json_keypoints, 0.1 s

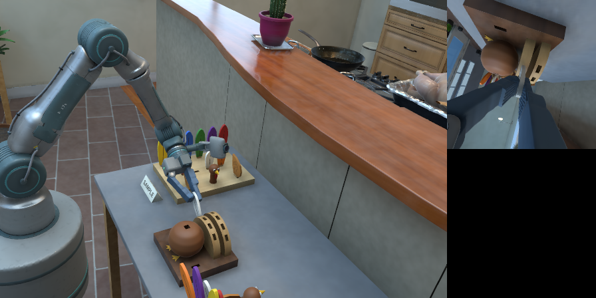R 324 -392 135, -48 -74 -47, 84 -54 0, 7. Base. Camera -542 -868 912, 78 36 -52, 47 -88 9
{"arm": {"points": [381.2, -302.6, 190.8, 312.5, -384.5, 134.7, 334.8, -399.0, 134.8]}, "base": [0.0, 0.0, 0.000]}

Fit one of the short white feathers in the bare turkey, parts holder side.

{"arm": {"points": [380.8, -303.4, 190.3, 307.4, -382.2, 134.2, 339.0, -402.8, 134.3]}, "base": [0.1, -0.2, 0.000]}
